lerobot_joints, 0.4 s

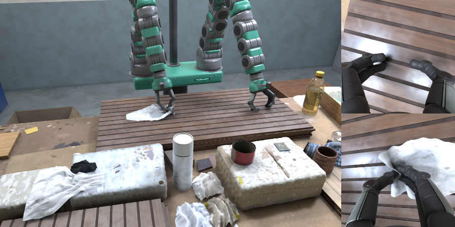R joints -3 5 2 34 16 3 79, 545 -160 77, 35 12 -93, -5 -99 -15, 0, tips 0 -7 145, 12 3 146, -12 4 147. L joints 7 9 -6 31 13 2 88, 622 298 58, 40 16 -90, 19 -98 -9, 47, tips 0 32 130, 12 -32 131, -12 -32 130. Camera 1623 -355 661, -86 17 -49, 20 98 -1
{"right_j1.pos": -2.7, "right_j2.pos": 5.4, "right_j3.pos": 2.4, "right_j4.pos": 34.0, "right_j5.pos": 16.4, "right_j6.pos": 2.6, "right_j7.pos": 78.9, "right_grip.pos": 0, "right_thumb_x.pos": 0.0, "right_thumb_y.pos": -6.8, "right_thumb_z.pos": 145.3, "right_index_x.pos": 11.5, "right_index_y.pos": 2.8, "right_index_z.pos": 146.3, "right_middle_x.pos": -11.5, "right_middle_y.pos": 4.3, "right_middle_z.pos": 147.1, "left_j1.pos": 6.8, "left_j2.pos": 8.7, "left_j3.pos": -6.0, "left_j4.pos": 31.0, "left_j5.pos": 12.9, "left_j6.pos": 1.9, "left_j7.pos": 87.9, "left_grip.pos": 37, "left_thumb_x.pos": 0.0, "left_thumb_y.pos": 31.8, "left_thumb_z.pos": 130.1, "left_index_x.pos": 11.5, "left_index_y.pos": -31.7, "left_index_z.pos": 130.7, "left_middle_x.pos": -11.5, "left_middle_y.pos": -31.9, "left_middle_z.pos": 130.4}

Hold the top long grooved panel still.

{"right_j1.pos": -10.3, "right_j2.pos": 5.3, "right_j3.pos": 0.7, "right_j4.pos": 34.0, "right_j5.pos": 21.2, "right_j6.pos": 2.3, "right_j7.pos": 83.3, "right_grip.pos": 0, "right_thumb_x.pos": 0.0, "right_thumb_y.pos": 12.2, "right_thumb_z.pos": 135.4, "right_index_x.pos": 11.5, "right_index_y.pos": -11.2, "right_index_z.pos": 139.1, "right_middle_x.pos": -11.5, "right_middle_y.pos": -12.6, "right_middle_z.pos": 139.0, "left_j1.pos": 6.7, "left_j2.pos": 8.8, "left_j3.pos": -6.2, "left_j4.pos": 31.0, "left_j5.pos": 13.1, "left_j6.pos": 1.9, "left_j7.pos": 88.0, "left_grip.pos": 38, "left_thumb_x.pos": 0.0, "left_thumb_y.pos": 33.0, "left_thumb_z.pos": 131.7, "left_index_x.pos": 11.5, "left_index_y.pos": -31.2, "left_index_z.pos": 130.7, "left_middle_x.pos": -11.5, "left_middle_y.pos": -31.4, "left_middle_z.pos": 130.7}
